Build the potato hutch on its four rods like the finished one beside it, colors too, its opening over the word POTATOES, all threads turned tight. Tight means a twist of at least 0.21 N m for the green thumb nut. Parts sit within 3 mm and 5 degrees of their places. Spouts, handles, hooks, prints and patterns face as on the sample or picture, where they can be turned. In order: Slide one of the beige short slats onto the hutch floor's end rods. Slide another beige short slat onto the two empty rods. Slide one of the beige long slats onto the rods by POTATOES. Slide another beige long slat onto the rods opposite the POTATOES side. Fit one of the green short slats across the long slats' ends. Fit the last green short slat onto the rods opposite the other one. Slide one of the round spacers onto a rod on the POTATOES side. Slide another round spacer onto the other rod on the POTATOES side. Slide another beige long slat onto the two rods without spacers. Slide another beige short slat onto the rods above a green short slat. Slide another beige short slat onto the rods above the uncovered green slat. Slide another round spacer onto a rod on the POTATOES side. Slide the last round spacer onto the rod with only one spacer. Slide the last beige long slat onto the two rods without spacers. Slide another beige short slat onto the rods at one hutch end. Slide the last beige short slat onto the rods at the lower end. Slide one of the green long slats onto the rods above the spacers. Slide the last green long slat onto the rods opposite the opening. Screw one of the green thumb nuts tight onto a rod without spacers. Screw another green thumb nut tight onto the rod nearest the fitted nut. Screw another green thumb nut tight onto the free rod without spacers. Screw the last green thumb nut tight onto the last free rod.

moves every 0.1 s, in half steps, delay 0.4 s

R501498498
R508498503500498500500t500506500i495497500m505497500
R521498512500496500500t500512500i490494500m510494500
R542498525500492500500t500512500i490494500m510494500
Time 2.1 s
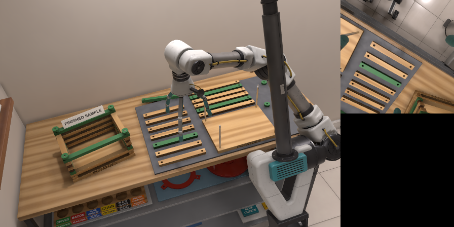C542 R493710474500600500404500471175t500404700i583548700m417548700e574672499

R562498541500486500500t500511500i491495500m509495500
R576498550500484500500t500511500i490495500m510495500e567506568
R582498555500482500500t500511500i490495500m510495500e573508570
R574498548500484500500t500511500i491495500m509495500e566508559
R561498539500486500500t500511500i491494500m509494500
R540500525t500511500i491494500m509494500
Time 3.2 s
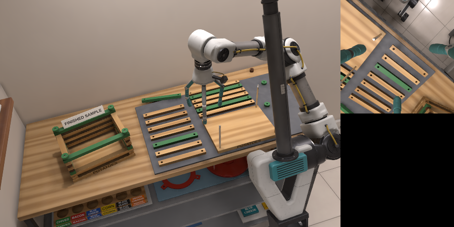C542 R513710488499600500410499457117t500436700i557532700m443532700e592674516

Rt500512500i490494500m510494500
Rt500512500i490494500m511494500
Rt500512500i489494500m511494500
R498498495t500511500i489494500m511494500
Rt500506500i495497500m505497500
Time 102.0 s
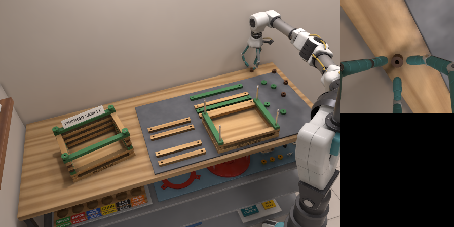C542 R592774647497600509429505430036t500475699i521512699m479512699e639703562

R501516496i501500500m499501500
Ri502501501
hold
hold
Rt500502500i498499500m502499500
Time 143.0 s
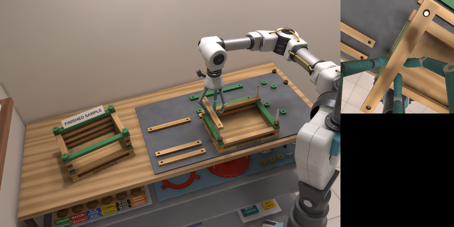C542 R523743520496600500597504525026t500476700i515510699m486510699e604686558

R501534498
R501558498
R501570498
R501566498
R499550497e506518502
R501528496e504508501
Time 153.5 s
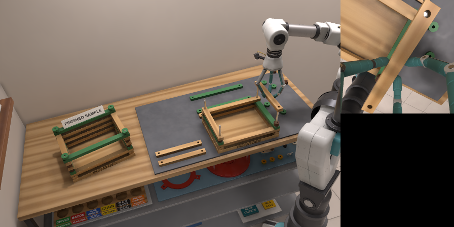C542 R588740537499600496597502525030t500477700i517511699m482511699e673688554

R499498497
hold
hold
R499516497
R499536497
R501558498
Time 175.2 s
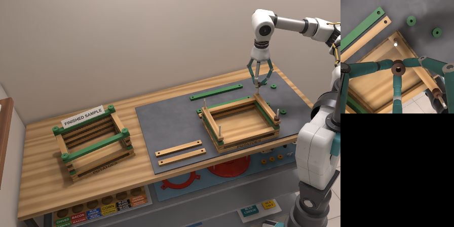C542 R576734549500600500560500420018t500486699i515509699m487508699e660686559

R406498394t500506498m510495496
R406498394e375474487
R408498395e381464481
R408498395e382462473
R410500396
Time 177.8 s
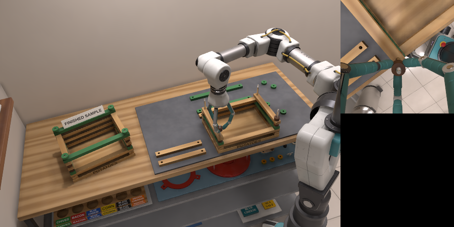C542 R527748497501600500560499420018t500486699i515508699m487508699e593683553

hold
hold
Rt500503499i494497498m505498498
Rt500501500i500500501m500500501
Rt500499500i501500500m499501500
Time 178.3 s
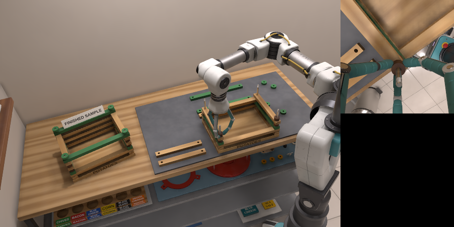C542 R527754497501600500560499420018t500486699i515508699m487508699e593687554

Rt500498500i501501500m499501500
Rt500497499i502501499m498501499
Rt500497500m498501500
Rt500491500i507504500m493504500
Rt500492501i505503500
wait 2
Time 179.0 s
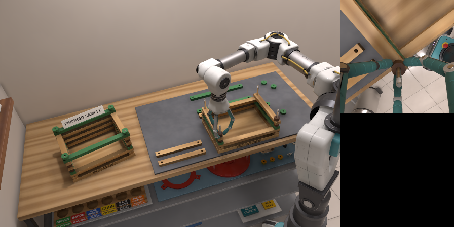C542 R527754497501600500560499420023t500484699i517510699m485509699e593687554

R499486496t500499500m499500500
R499466496
R500436500
R502406507500502500500
R510400531498506499500
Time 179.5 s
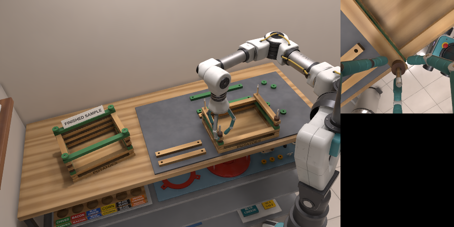C542 R527754497501600500560499420038t500475699i522513699m478513699e593687554

R521420567496512499500
R530456602494516498500
R535492623492520497500
R537514630491522497500
R537528630492522497500
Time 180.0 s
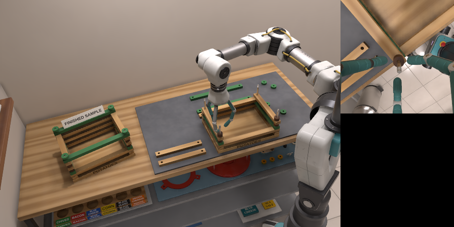C542 R527741498501600500559499419039t500474699i522513699m478513699e594681554

R537534630492522497500e589522519
R535536627493522495500
R535536629493522495500
R535538627493522495500
R535542623495522496500
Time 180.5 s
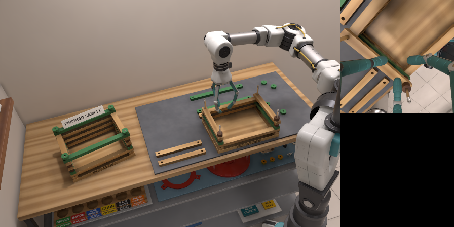C542 R534739523502600494547493412039t500474699i522513699m478513699e613683560

R533550611495520496500
R524562587497516497500
R516570557498510499500
R509574529
R505570510
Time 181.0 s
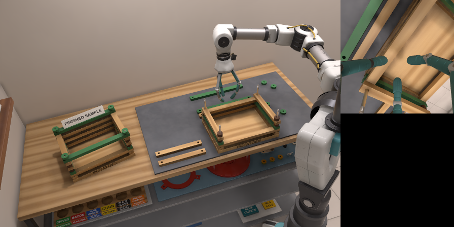C542 R541747550504599487533486406039t500474699i522513699m478513699e626687562

R502566501
R501562498
R499548497
hold
R499510496
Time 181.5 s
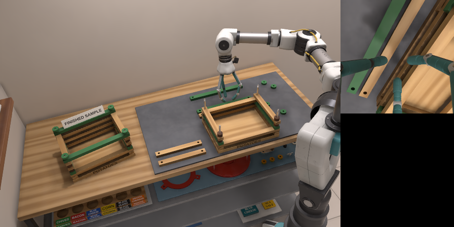C542 R545761562504599484525484405039t500474699i522513699m478513699e630693562

R499500496
hold
hold
R501512498
R501524498502500501500
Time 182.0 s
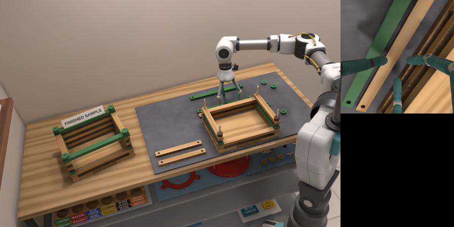C542 R545771562504599485525484405039t500474699i522513699m478513699e630697562

R501534498504500499500
R501530498506500500500
R499524502512500502500
R498518506516500503500
R497518508518500504500t500497501
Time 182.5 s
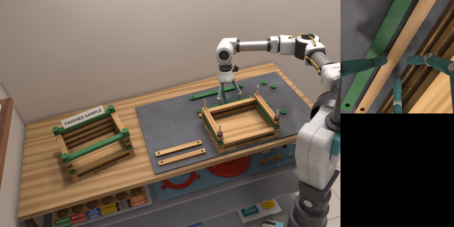C542 R545773562504599485525485404039t500474699i522513699m478513699e631698562

R497516509515500505500t500494502i500500501
R497514509511500504500t500491503
Rt500489503m500498500
Rt500486504
Rt500484504i500496499m499496500
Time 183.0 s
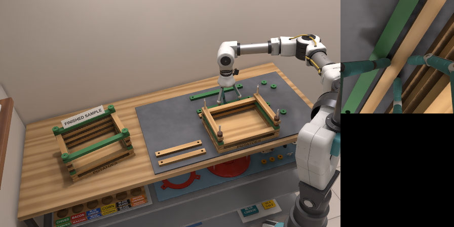C542 R544777564502600495526494403035t500481697i522514699m478514699e631698562

Rt500483505i500495499m499495500
Rt500481505
Rt500480505i500495500m500495500
Rt500479505i499495500
Rt500478505m500496500
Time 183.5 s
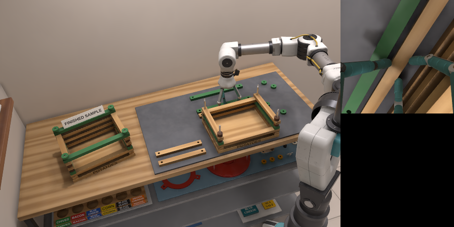C542 R544777564500600499526499403036t500482697i523516700m478515700e632698562

R501510504498502499500t500478504
R502506501494500498500t500478504
R503502499492500497500t500478503i499497499
R504498499491500497500i499499499
R503498503494500498500i500502500m500502500
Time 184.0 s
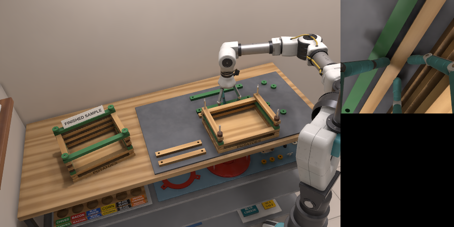C542 R544777564500600499526499403036t500479699i523513700m478513700e632698562

R501500509500500500500
R500502513504500499500t500492501i501503501
R497502514506502500500t500496501m500501500
R498500512506502500500t500504500i501500500
R497500508506500502500t500507499
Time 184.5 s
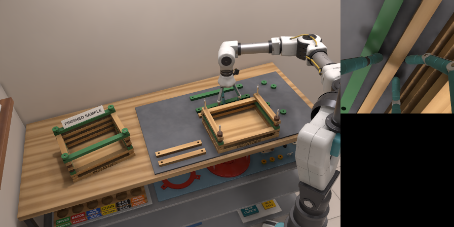C542 R544776564501600495526495403044t500465701i522511699m478511700e632698562

R499500502t500509499
R501500492t500510498
R502500488502500501500t500508499e504494501
R502498488t500505499
hold
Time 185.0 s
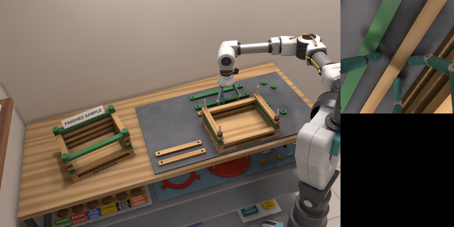C542 R544777567500600499525499403046t500464701i522514699m478514700e632698562

hold
hold
R498506499
R497512501500502500500
R497512501
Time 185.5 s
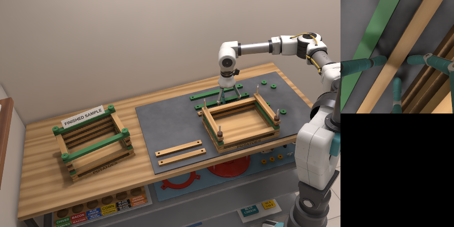C542 R544777566500600500525500403040t500473700i523513699m477513700e633697562

hold
hold
hold
Rt500504500i498499500m503498500
Rt500506500i496498500m505497500
Rt500506500
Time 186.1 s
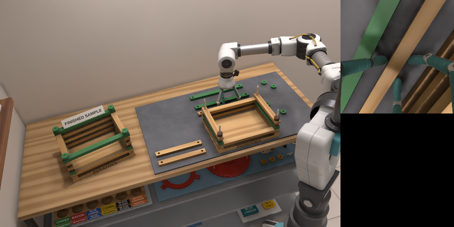C542 R543779566500600500525500403040t500473700i523513699m477513700e632698562

Rt500501500i496498500m505497500
Rt500500499i496497500m501499499
Ri496497500
Ri496497500
Ri495496500m499500500
Rt500501500
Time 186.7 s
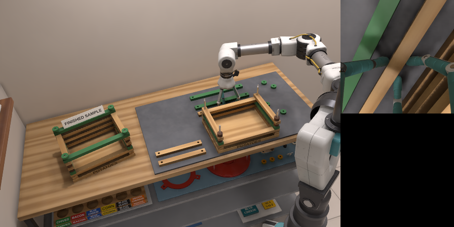C542 R543779566500600500525500403032t500477700i519512700m482511700e632698562

Ri495496499
Rt500503499m502499499
Rt500505499i495496498m504497499
R501494498t500506498i496496498
R501478496t500505499
R501456496
R499424496
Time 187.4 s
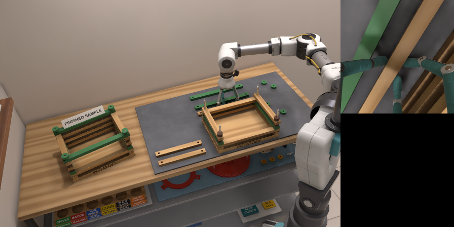C542 R543779566500600500525500403028t500475700i513509700m482511699e632698562

R499396497i498495499m501498500
R499376496
R501364492
R505360479
R509364463
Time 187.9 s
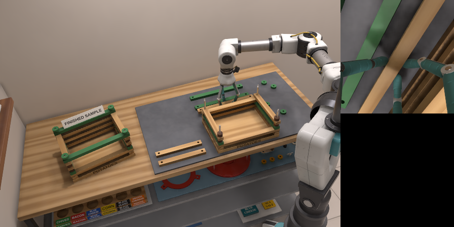C542 R543772566500600500525500403026t500476700i512509700m484510699e633696562

R515380440
R519404422e510458497
R521446423501498498500e513476498
R520486433
R512506455
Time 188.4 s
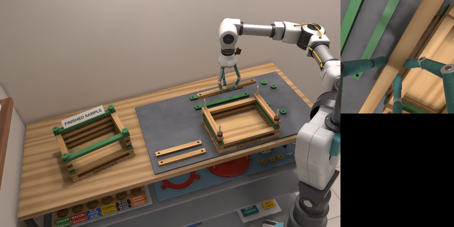C542 R544744563499600500525500403026t500476700i513509700m484510699e633686562

R504508476498500499500
hold
hold
hold
hold
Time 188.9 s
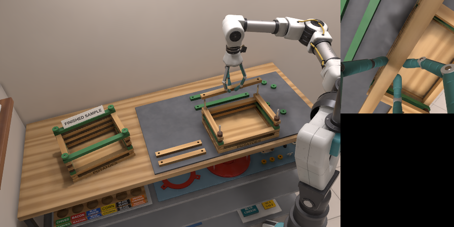C542 R548737550500600501525501403026t500476700i513509700m484510699e634681562

R503502497499500502500
R503506497498502506500
R503510497
R503512499
R501514498
R501516496
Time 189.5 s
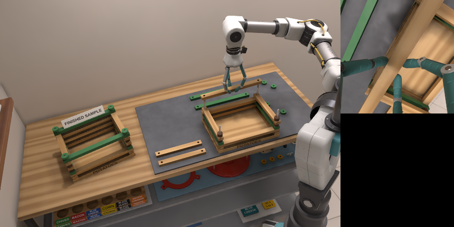C542 R548737549499600500525500403026t500476700i513509700m484510699e634682562

R501520496
R501520496
R499514496
R499506497
hold
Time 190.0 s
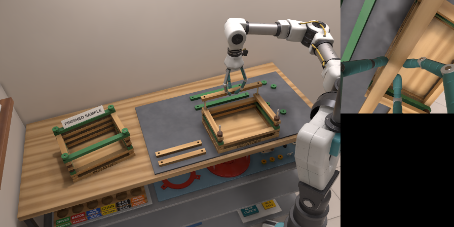C542 R548741549497600499524499403026t500476700i513509700m484510699e636683562

hold
hold
R499510496
R499526496
R501542496
R501550498
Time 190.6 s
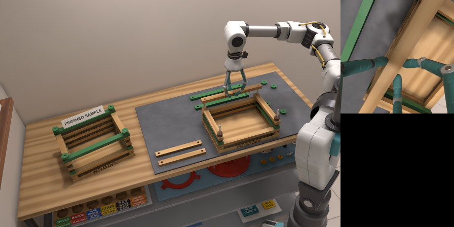C542 R548743549498600499524499403026t500476700i513509700m484510699e637685562

R501544498
R501534498
R501520496
hold
hold
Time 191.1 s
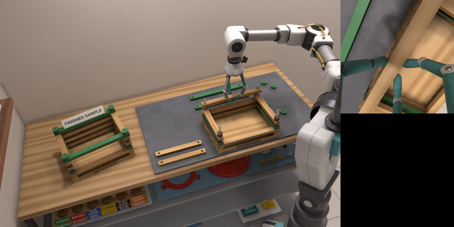C542 R548750549498600499524499403026t500476700i513509700m484510699e637687562

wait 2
Rt500502500i499498500m500499500
R499496497t500501500i500500501m500500501
Rt500499500i501500500m499501500
Rt500498500i502501500m498501500
Rt500497499i502501499m497501499
Rt500497500i503501500m497501500
Rt500497500i508504500m495503500
Rt500499500i509504499
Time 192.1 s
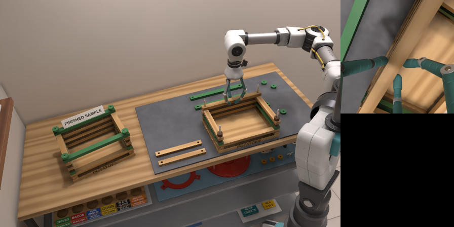C542 R548754549497600499524500403028t500475700i513510701m484510700e638689562

Rt500501500
Ri503501500m498501500
R499486496m499500500
R499466496i500499500
R483450481i500499500
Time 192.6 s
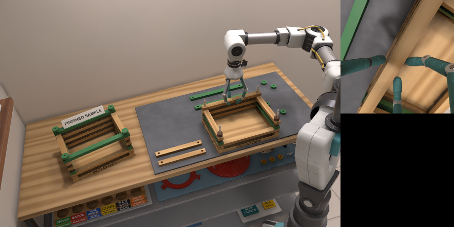C542 R548754549497600499524500403040t500471700i521513700m478513699e637689562

R458444456
R431450431e420474497
R412460414
R403468404501500498500
R400476399
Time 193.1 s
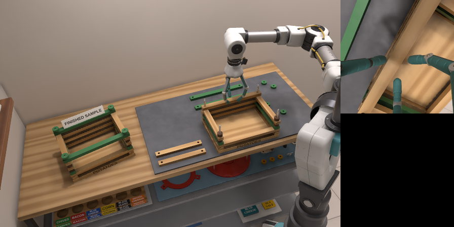C542 R548750549497600499524500403042t500472700i524514699m477514699e637688562

R400486399501498498500
R400498399
R401512401
R403526402
R406540405
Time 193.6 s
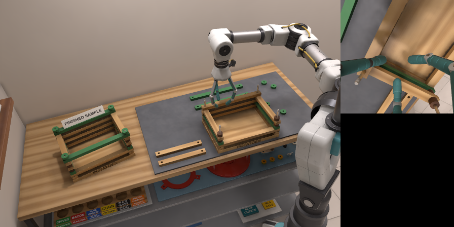C542 R531742532498600499524499403042t500472700i524514700m477514699e615683560

R409554408502500501500
R414566414e405524445
R417576417
R421582419500500500500
R424584422
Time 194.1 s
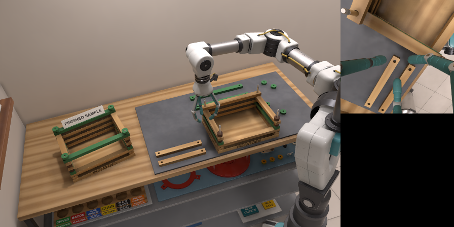C542 R510745512499600499525499403042t500472700i524514700m477514699e589683552

R432578429
R444564442
R462544459
R479522476
hold
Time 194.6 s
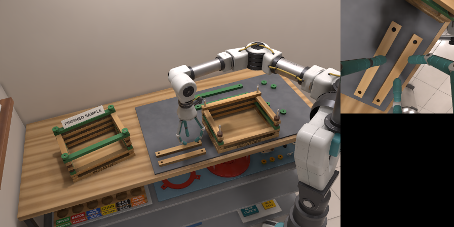C542 R492761495500600500525500403042t500472700i524514700m477514699e570690539

hold
hold
hold
hold
R503498499
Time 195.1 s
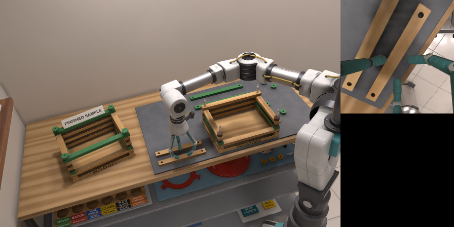C542 R484771487500600500525500403042t500472700i524514700m477514699e562695531

hold
hold
R501498498
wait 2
R501512498
R501524498
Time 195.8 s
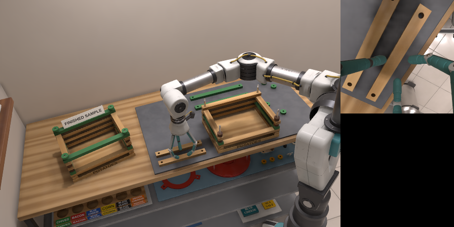C542 R485771487500600500525500403042t500472700i524514700m477514699e562695531

R501534498
R499536496
R499532496
R499526496
R501516498
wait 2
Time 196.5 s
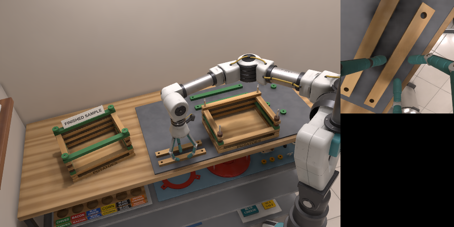C542 R485776488500600500525500403042t500472700i524514700m477514699e562697531

hold
hold
Rt500505500i495497500m504498500
hold
Rt500506500m504498500
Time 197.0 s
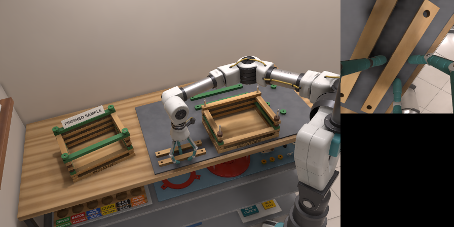C542 R485779487500600500525500403042t500472700i524514700m477514699e562699531

Rt500506500i495497500m504498500
Rt500501500i499500500m504497500
hold
Rt500499499m504496500
Rm504496500
Rt500504499i497498499m502498499
Rt500507499i495497499m502498499
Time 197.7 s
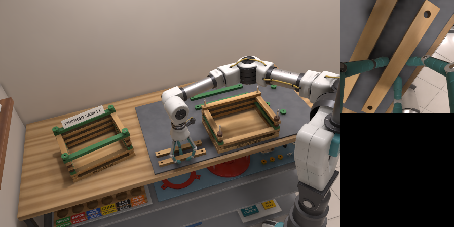C542 R485779487500600500525500403031t500478700i518512700m481512700e562699531

R501490498
R501472498t500504499i497497499m502497499
R503446499500496500500t500504499i499496499m503496498
R506418502500492500500
R513396507500484500500
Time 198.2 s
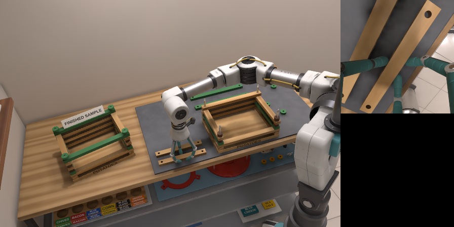C542 R485779487500600500525500403029t500477700i517511699m484511700e562699531

R521382514501476498500m501496499
R529376521501466498500i498498499m502497499
R536378530500458500500
R545394535500448500500
R551418541500440500500
